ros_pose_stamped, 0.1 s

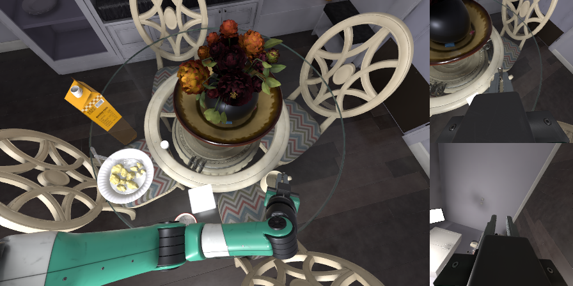R -364 -171 81, -90 43 0, 12 24 -96, 22. L 467 -47 210, 69 16 -70, 43 -88 21, 7. Base. Head 42 69. Camera 242 37 801, 27 24 -93, 67 -74 0
right_pose: {position: {x: -0.3643, y: -0.1708, z: 0.0810}, orientation: {x: -0.542, y: -0.457, z: 0.293, w: 0.642}}
right_gripper: {position: 0.0220}
left_pose: {position: {x: 0.4673, y: -0.0470, z: 0.2097}, orientation: {x: 0.890, y: 0.246, z: 0.384, w: 0.014}}
left_gripper: {position: 0.0066}
base: {forward: 0.0000, left: 0.0000, turn_left: 0.000}
head: {pan: 0.732, tilt: 1.200}

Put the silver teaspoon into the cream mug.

right_pose: {position: {x: -0.3644, y: -0.1705, z: 0.0811}, orientation: {x: -0.543, y: -0.457, z: 0.293, w: 0.641}}
left_pose: {position: {x: 0.4709, y: -0.0473, z: 0.1724}, orientation: {x: 0.890, y: 0.246, z: 0.385, w: 0.016}}
left_gripper: {position: 0.0040}
base: {forward: -0.0002, left: 0.0001, turn_left: 0.000}
